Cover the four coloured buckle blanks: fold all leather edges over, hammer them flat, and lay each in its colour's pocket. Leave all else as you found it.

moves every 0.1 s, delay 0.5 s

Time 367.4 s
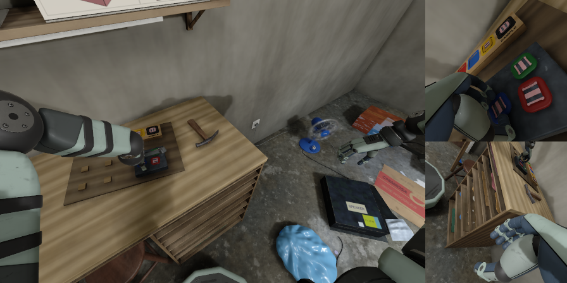C548 R622625338503600497402503519042t513512604i518566605m503566605r489567602e610550279 L431641345501600499560499420016t514480590i514440591m505463555r492465550e432537287 E492548

L472496531500509500500
L470500534500510500500
L469500536501509500500m500500498r500500499
L470500535501509500500
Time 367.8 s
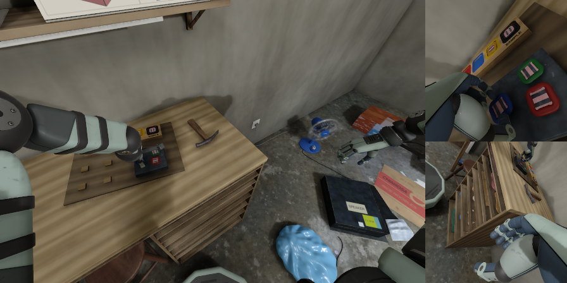C548 R622625338503600497402503519042t513512604i518566605m503566605r489567602e610550279 L430636348501600498559498419017t514481591i514441591m505463556r492465549e430534285 E492548

L470502534500510500500
L473505530500509500500
L476508526501506500500
L480509522501505500500
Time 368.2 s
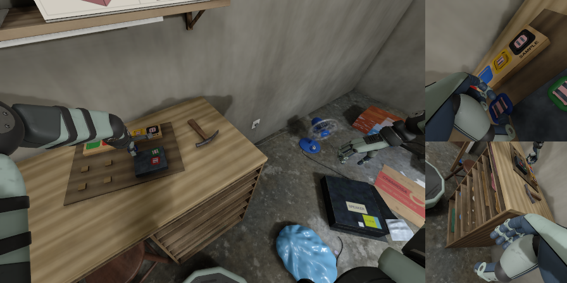C548 R622625338503600497402503519042t513512604i518566605m503566605r489567602e610550279 L419635361500600498548498412017t514481591i514441591m505462554r492464548e425540287 E492548

L484508517501504500500
L491504509
hold
hold
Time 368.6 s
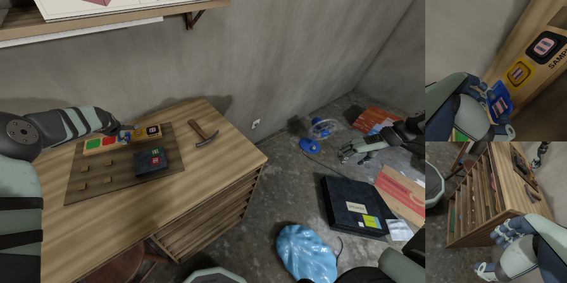C548 R622625337503600497402503519042t513512604i518566605m503566605r489567602e610550279 L407637376500600498536498407017t514481591i514441591m505462552r492464547e422553292 E492548

hold
L500504499
L501508498
L501508498
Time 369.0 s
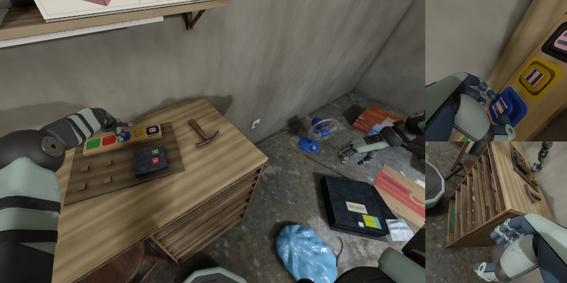C548 R622625337503600497402503519042t513512604i518566605m503566605r489567602e610550278 L402640382500600498532498405017t514481591i514441591m505462552r492464547e422561294 E492548

L500505498
hold
Lt501495498i501505498
Lt500498500i500502500
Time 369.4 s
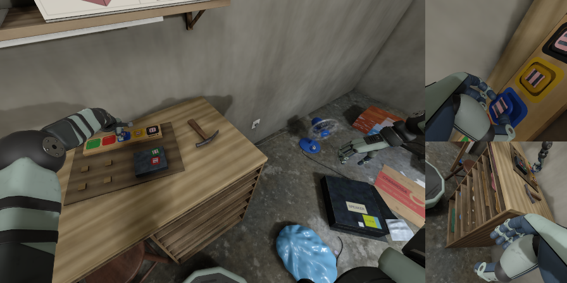C548 R622625337503600497402503519042t513512604i518566605m503566605r489567602e610550279 L402641382500600498532498405017t514481591i514441591m505462552r492464547e422562294 E492548

L500500499t500501500i500499500
hold
Lt500501500i500498500
L499500498t500502500
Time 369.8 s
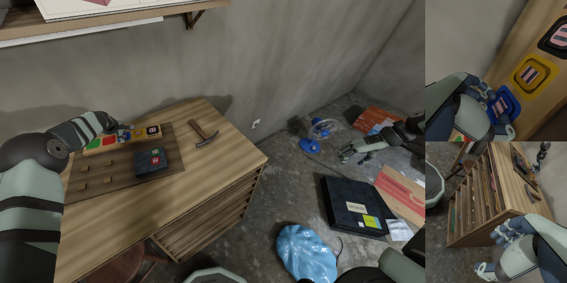C548 R622625337503600497402503519042t513512604i518566605m503566605r489567602e610550279 L402643382500600499532498405017t514481591i514441591m505462552r492464547e422563295 E492548

Lt499504500i499496500
Lt499506500i499494500
Li499494500
Lt500502500
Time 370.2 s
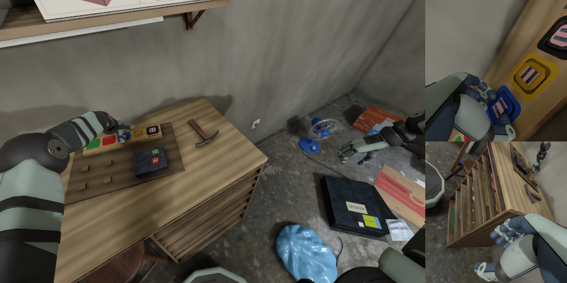C548 R622625337503600497402503519042t513512604i518566605m503566605r489567602e610550279 L403643382500600499532499405018t514481591i514440591m505462552r492464547e422563295 E492548

hold
Li500498501
hold
Lt500499500m500501510r500502508
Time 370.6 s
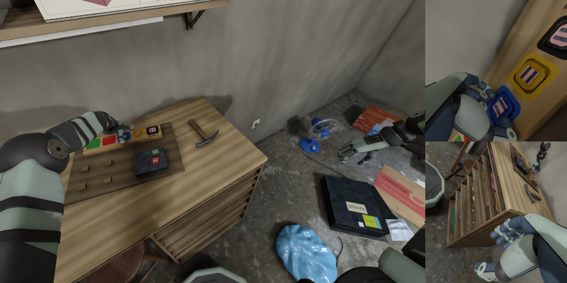C548 R622625337503600497402503519042t513512604i518566605m503566605r489567602e610550279 L402643382500600499532499405025t513486591i513436591m505462552r492464547e422563295 E492548

Lt500497499i500503500m500501509
Lt500494499i500506499m500500505r500501504
L500496499t501494499i501507499m500500498r500500498
L500491498t500502501i500499501m500500502r500500502
L500485498
L501483497500502500500t500505501r500500503
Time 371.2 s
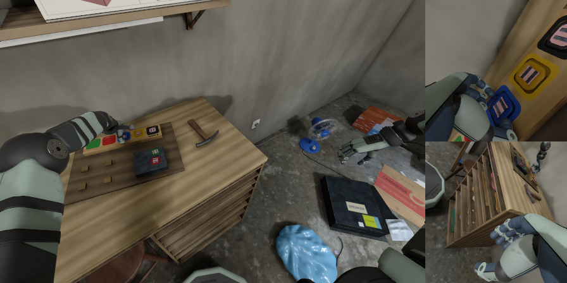C548 R622625338503600497402503519042t513512604i518566605m503566605r489567602e610550279 L402642382500600499532499405024t513486590i513434591m505464559r492466553e422563295 E492548

L511486492500512500500t499506500i499495500
L522491486500522500500
L527494483500528500500
L529496482500530500500t500502500
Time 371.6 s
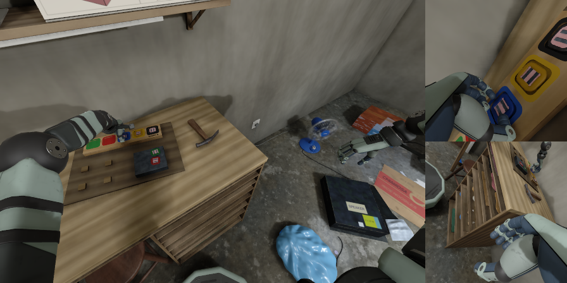C548 R622625337503600497402503519042t513512604i518566605m503566605r489567602e610550278 L403640382500600498532498405019t513483590i514438591m505464560r492466553e422561294 E492548

L528498482500530500500i500499500
L526499484500529500500
L526499484499529500500
L526500484499529500500
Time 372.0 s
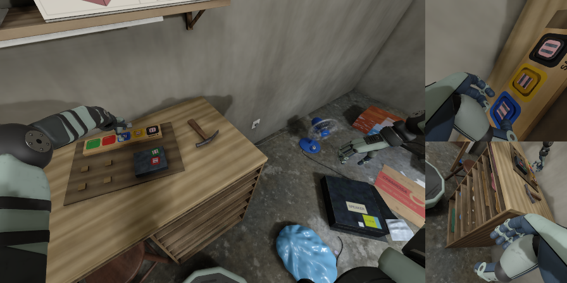C548 R622625337503600497402503519042t513512604i518566605m503566605r489567602e610550279 L409636378500600498511498401029t513489591i513432591m505463562r492466555e419552290 E492548

L526500484500529499500
L525500484500529499500
L525500484500528500500
L527501484500527500500
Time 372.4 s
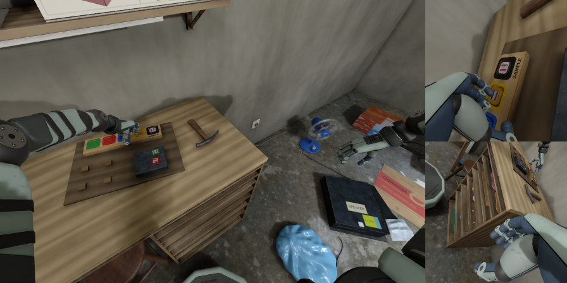C548 R622625337503600497402503519042t513512604i518566605m503566605r489567602e610550279 L421635372499600499468498405030t513490591i513431591m505463562r492466555e417549288 E492548

L527501483500526500500
L524501485500524500500
L514500491500515500500
L504500496
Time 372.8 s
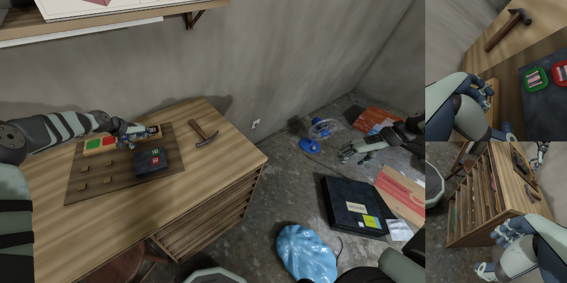C548 R622625337503600497402503519042t513512604i518566605m503566605r489567602e610550279 L433635365498600499428498431030t513490591i513431591m505463562r492466555e418550289 E492548

hold
hold
L499508499500499500500t500498500i500502500
L499516499500498500500t500499500i500501500
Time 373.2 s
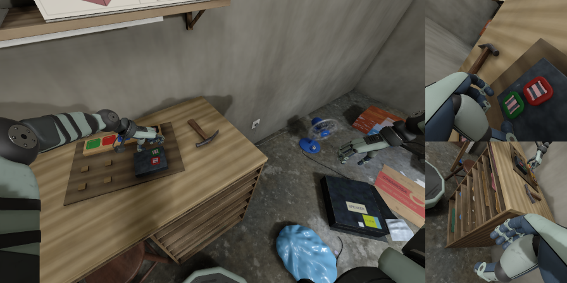C548 R622625337503600497402503519042t513512604i518566605m503566605r489567602e610550279 L443635359498600500410498457030t513490591i513431591m505463562r492466555e420551291 E492548

L499517499t500496499i500504499m500500499r500500499
L498512499t501498500i500501500m499500500r500500501
L499505499t500497500i500503500m500500499r500500499
L499502498t501500500i500500501m500500501r500500501
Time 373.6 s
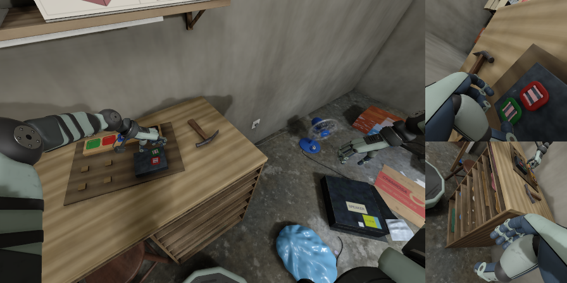C548 R622625337503600497402503519042t513512604i518566605m503566605r489567602e610550279 L443636359498600500410498457030t513490591i513431591m505463562r492466555e420552291 E492548

Lt500499500i500501501
Lt501496500i501504501
Lt501493500i501508501
Lt501490500i501511501
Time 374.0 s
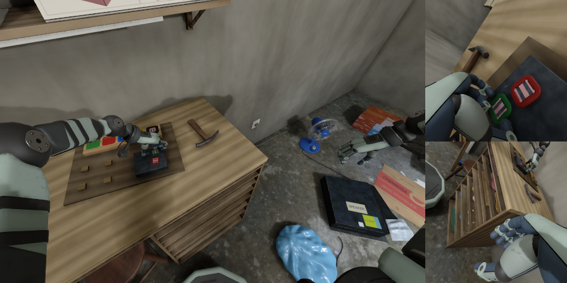C548 R622625337503600497402503519042t513512604i518566605m503566605r489567602e610550279 L443642359498600500410498456026t513487590i513434591m505463562r492466555e420555292 E492548

Lt501492500i501511501
Lt500499500i500501500m500500499
Lt500500498i501502498m500500498r500500498
Li501503497m500500497
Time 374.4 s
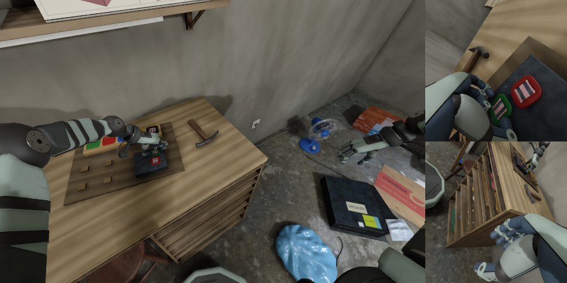C548 R622625338503600497402503519042t513512604i518566605m503566605r489567602e610550279 L443642359499600500410499456021t514483591i514437591m505463563r492466556e420555292 E492548

Lt500497499i501506499m500500497r500500497
Lm500500497
Li500505500m500500497r500500498
L498502498r500500498
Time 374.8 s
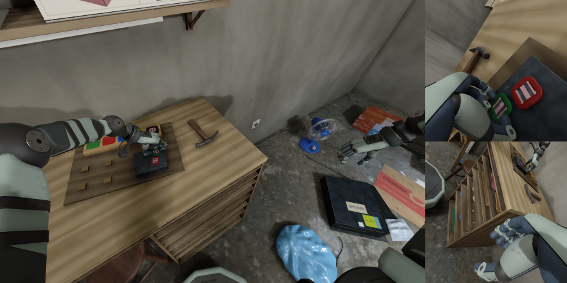C548 R622625338503600497402503519042t513512604i518566605m503566605r489567602e610550279 L443641360498600500410499456018t514482591i514440591m505463562r492466556e420555292 E492548

hold
L498502498
L498498498m500500499r500499499
L498494498
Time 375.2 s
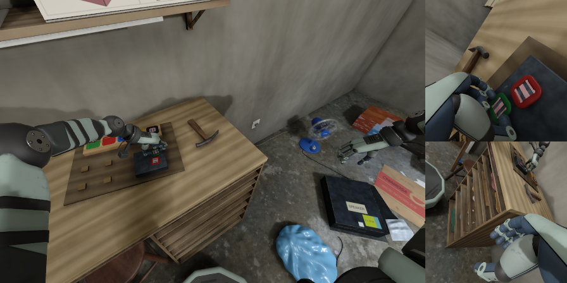C548 R622625338503600497402503519042t513512604i518566605m503566605r489567602e610550279 L443642359498600500410499456018t514482591i514440591m505463558r492466553e420555292 E492548

L499490499
L498488499t500495498i501506498r500499499
L491486500500497500500t500494498i501507498m500499499r500499498
L482487501500493500500
L473491503500486499500t500493498i501508497m500500498r500500498
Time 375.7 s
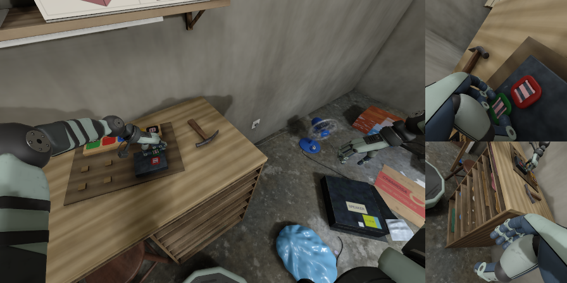C548 R622625338503600497402503519042t513512604i518566605m503566605r489567602e610550279 L443641359498600499410498456018t514482591i514441592m505463557r492466551e420554292 E492548

L466496504500478499500e484496491
L460498506500474500500m500500498r500500498e484496490
L457499506500474500500
L455500506500473500500
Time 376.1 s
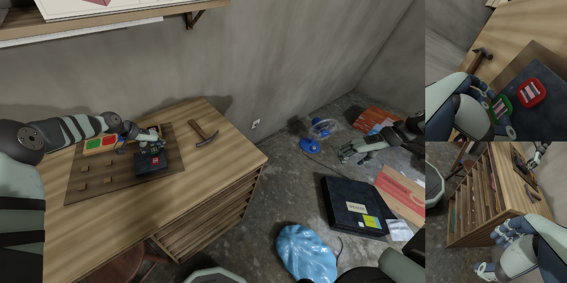C548 R622625337503600497402503519042t513512604i518566605m503566605r489567602e610550279 L440636360498600499412498453018t514482591i514441592m505463556r492464549e418551290 E492548

L455499507500473500500
L456499507501474500500
L455499507501474500500
L456500506500473500500
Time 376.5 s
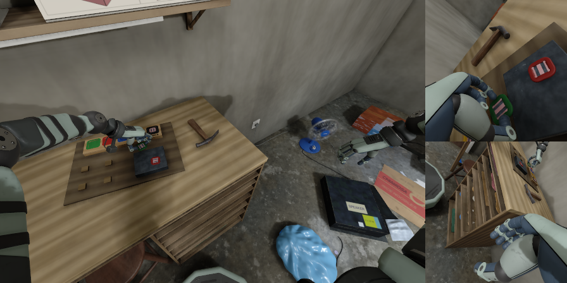C548 R622625337503600497402503519042t513512604i518566605m503566605r489567602e610550279 L426635362499600499430498428018t514482591i514441592m505463554r492464547e412549286 E492548

L458500506500474500500
L460502506500476500500
L460504506500477500500
L462506505500478500500
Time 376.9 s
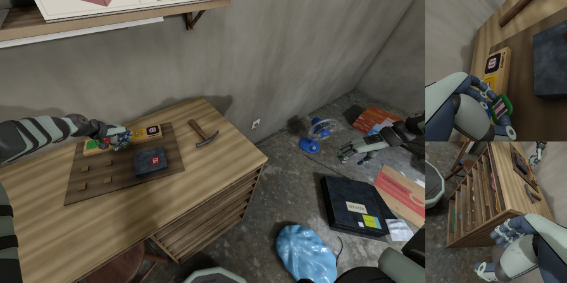C548 R622625337503600497402503519042t513512604i518566605m503566605r489567602e610551279 L407635366500600498463498407018t514482591i514441592m505463553r492464547e408550284 E492548

L464507504500479501500
L469507504501482501500
L476505503501486500500
L486503501500492500500
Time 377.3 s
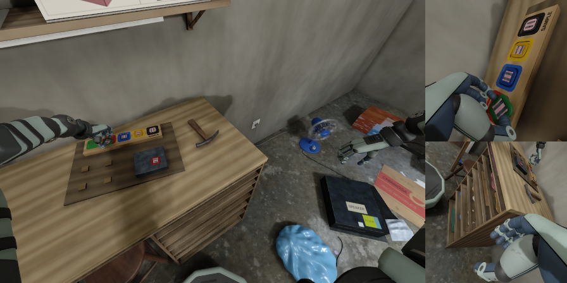C548 R622625337503600497402503519042t513512604i518566605m503566605r489567602e610551279 L389636369501600498500498400018t514482591i514441592m505463553r492464547e406554284 E492548

L495501499500497500500
hold
L500499498
hold
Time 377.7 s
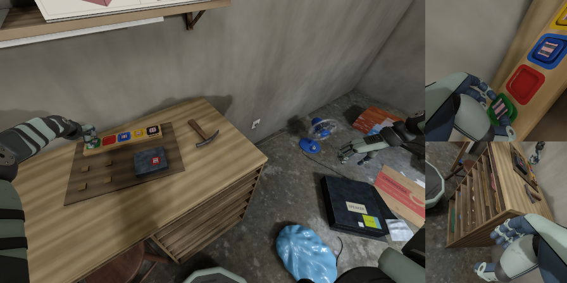C548 R622625337503600497402503519042t513512604i518566605m503566605r489567602e611550279 L374639371501600498530498405018t514482591i514441592m505463553r492464547e406562287 E492548

hold
L501504500500499500500
L502508500500498500500
L502509500
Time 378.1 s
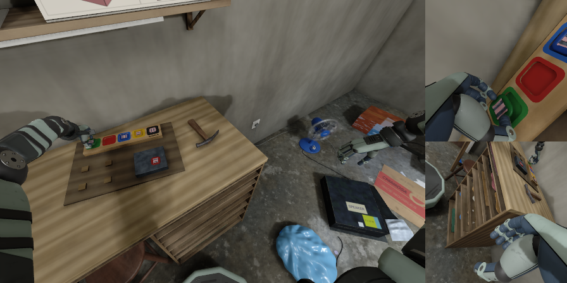C548 R622625337503600497402503519042t513512604i518566605m503566605r489567602e610550279 L373639372501600498533498406018t514482591i514441592m505463553r492464547e406564287 E492548

L501506499
L500503499
Lt500494498i501506498
Lt500498499i500502499
Lt500501500i500499500
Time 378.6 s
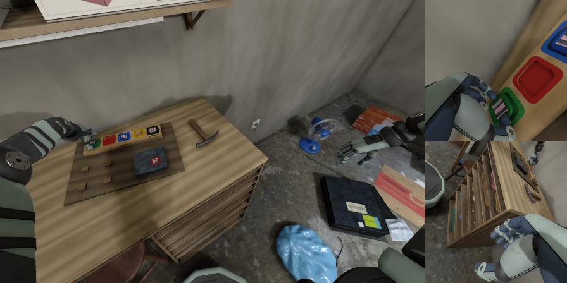C548 R622625337503600497402503519042t513512604i518566605m503566605r489567602e610550279 L374642372501600498535498406018t514482591i514441592m505463553r492464547e407566288 E492548

hold
Lt500502500i500498501
hold
Lt499504500i499495501
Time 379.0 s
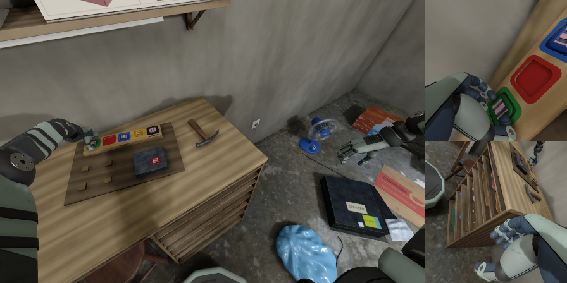C548 R622625338503600497402503519042t513512604i518566605m503566605r489567602e610551279 L373643372501600498535498406018t514482591i514441592m505463553r492464547e407567288 E492548

Li499493501
Li499493500
Li499494500
hold
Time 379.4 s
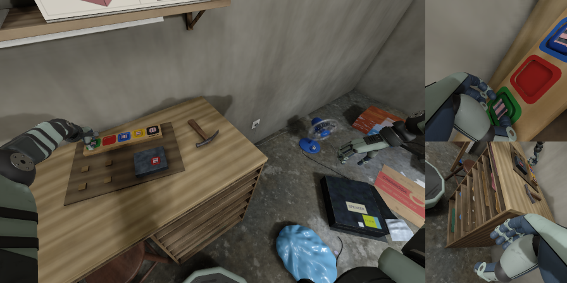C548 R622625338503600497402503519042t513512604i518566605m503566605r489567602e610551279 L373643372501600498535498406020t514484591i514441591m505463553r492464547e407567288 E492548

Li499497501
hold
Lt501499500i500499501m500501509r500502508
Lt501497499i500502500
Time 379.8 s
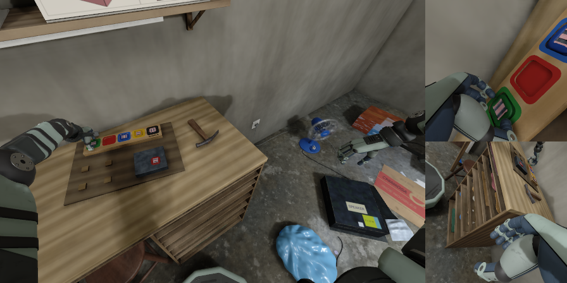C548 R622625338503600497402503519042t513512604i518566605m503566605r489567602e610551279 L374643372501600498534498406026t513487591i513435591m505463553r492464547e407567288 E492548

L499500498t501495499i501505499m500500505r500501506
L499496498t500493498i501507498m500500498r500499499
L500491498t500494499i501506499m500500497r500500498
L500485498t500503500i500497501m500500502r500500502
L502483497t500506501i499495502m500500504
L514487494t499509501i499492501
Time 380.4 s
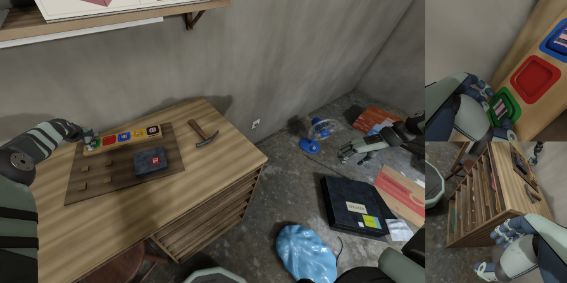C548 R622625338503600497402503519042t513512604i518566605m503566605r489567602e610551279 L373643372501600498534498406024t513486591i513434591m505464561r492466553e407567288 E492548

L528493490500501500500
L539495486500502500500
L544495484500502500500t500502500
L546497483500502500500i500499500
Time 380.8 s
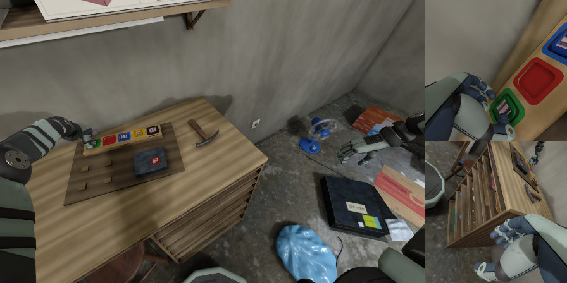C548 R622625337503600497402503519042t513512604i518566605m503566605r489567602e610550279 L374638372501600498535498406021t514484590i514437591m505464561r492466554e407562287 E492548

L548498484
L548499484500502500500
L548500483e513485499
L548500483500502499500
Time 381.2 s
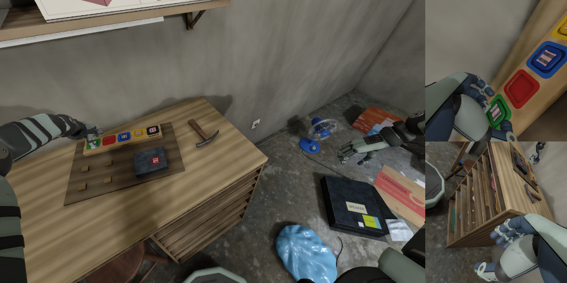C548 R622625337503600497402503519042t513512604i518566605m503566605r489567602e610550279 L389635367500600498533498405029t513489591i513432591m505464563r492466555e410549284 E492548

L548500483500502499500
L547500483500502500500
L546500484500502500500
L544501485
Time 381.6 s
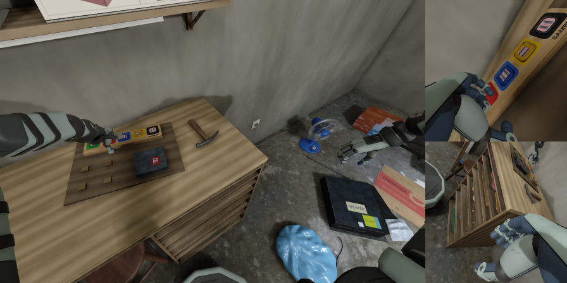C548 R622625337503600497402503519042t513512604i518566605m503566605r489567602e610550279 L406635361500600499530499405030t513490591i513431591m505464563r492466555e416540283 E492548

L538501486499501499500
L532501488
L525501490500501500500
L515501494
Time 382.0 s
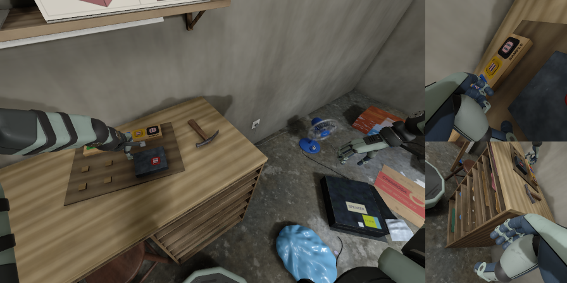C548 R622625338503600497402503519042t513512604i518566605m503566605r489567602e610551279 L429635354500600499527499404030t513490591i513431591m505464563r492466555e424535283 E492548

hold
hold
hold
hold
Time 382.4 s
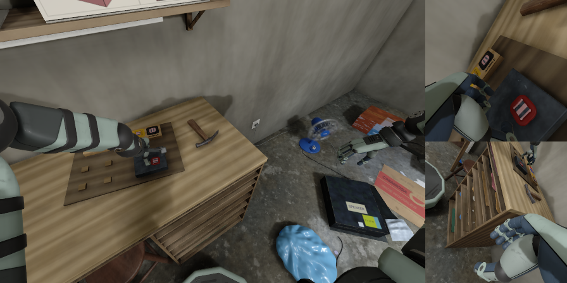C548 R622625338503600497402503519042t513512604i518566605m503566605r489567602e610550279 L442636349501600498526498404030t513490591i513431591m505464563r492466555e431533285 E492548

L498507499t500498500i500502500
L497515499500499500500
L498517499t500496500i500504500m500500498r500500499
L499512499t501499500i500501500m500499500r500501500
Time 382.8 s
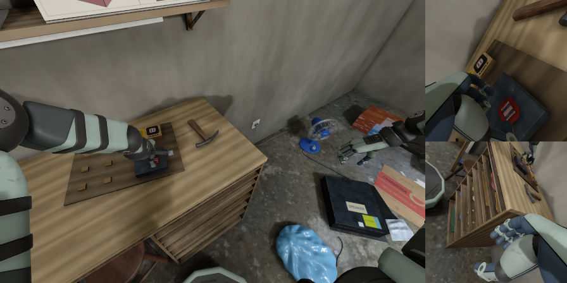C548 R622625338503600497402503519042t513512604i518566605m503566605r489567602e610550279 L445636348500600498526498403030t513490591i513431591m505464563r492466555e432533285 E492548

L499506499t500497500i500503500m500500499r500500499
Lt501500500i500499501m500500501r500500501
hold
Lt501500500i500501501
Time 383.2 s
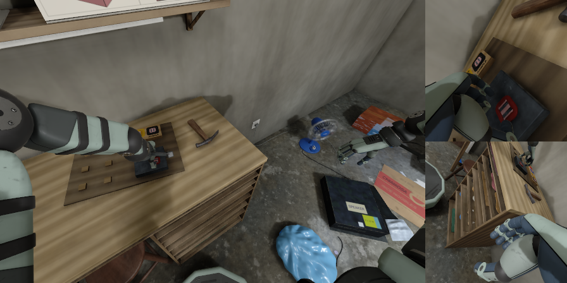C548 R622625338503600497402503519042t513512604i518566605m503566605r489567602e610550279 L444640348500600498527498404028t513488591i513433591m505464563r492466555e432536287 E492548

Lt501496500i501505501
Lt501492500i501508501
Lt501489500i501511501
Lt501491500i501511501
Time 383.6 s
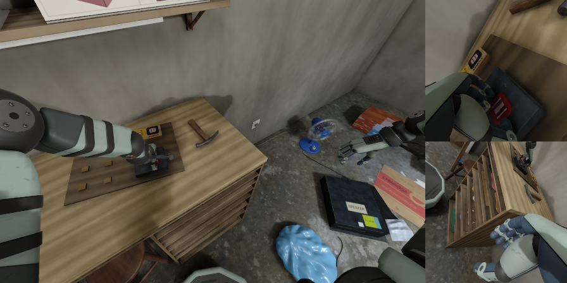C548 R622625338503600497402503519042t513512604i518566605m503566605r489567602e610551279 L444642349500600499527499404025t513487590i513435591m505463562r492466555e432537288 E492548

Lt499502500i500501500r500500499
Lt500500498i501503498m500500498r500500498
Lt499500498m500500497r500500497
Lt500496499i501505499
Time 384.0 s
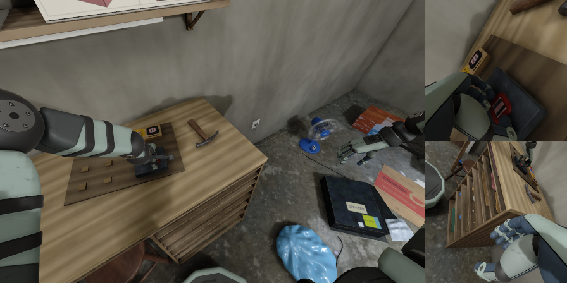C548 R622625338503600497402503519042t513512604i518566605m503566605r489567602e610551279 L444642349500600499527499404018t514482591i514440591m505463562r492466556e432537288 E492548

Lm500500497r500500498
Lm500500497r500500498
hold
Lr500499498
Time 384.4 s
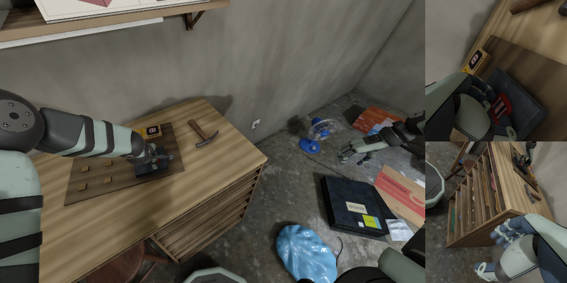C548 R622625338503600497402503519042t513512604i518566605m503566605r489567602e610551279 L444642349500600499527499404019t514483590i514441591m505463561r492466554e432537288 E492548

L499502498
L499498498
L499494498
L499490498
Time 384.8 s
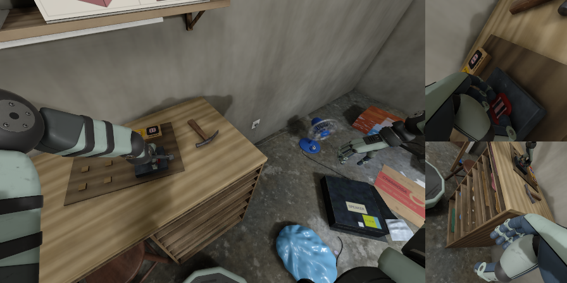C548 R622625338503600497402503519042t513512604i518566605m503566605r489567602e610550279 L444642349500600499527499404018t514482591i514440591m505463557r492466551e432537288 E492548

L497487499t501495498i501505498m500500499r500500499
L489486504t501494498i501507498m500499498
L478487510
L465491516500499500500t500493497i500508497m500500498r500499498
L457497519500498500500
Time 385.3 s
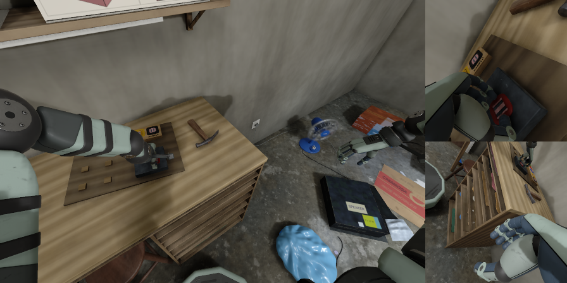C548 R622625337503600497402503519042t513512604i518566605m503566605r489567602e610550279 L444639348500600498527498404018t514482591i514441592m505463557r492465550e432535286 E492548

L453500521500498500500t500493498i501508497m500500498
L453499522
L453499522501498500500
L452499522501498500500
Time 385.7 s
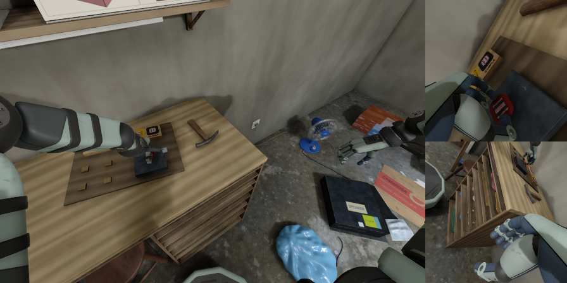C548 R622625338503600497402503519042t513512604i518566605m503566605r489567602e610550279 L433635354500600498528498404018t514482591i514441592m505463555r492465548e428534285 E492548

L453501521500498500500
L454503521
L458505519501499500500
L462507517501499500500
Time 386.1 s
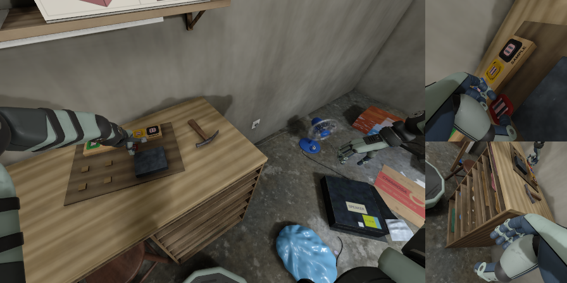C548 R622625338503600497402503519042t513512604i518566605m503566605r489567602e610550279 L417635362500600498530498405018t514482591i514441592m505463553r492464548e420540285 E492548

L468508514
L475507511501499500500
L486503505
L495500501
